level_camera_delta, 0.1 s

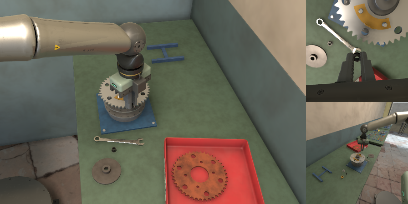R -37 631 592, 0 100 0, 70 0 71, 11. Camera 777, 3 73 69, 100 -4 0

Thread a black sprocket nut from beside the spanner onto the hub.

R503497547500465500489
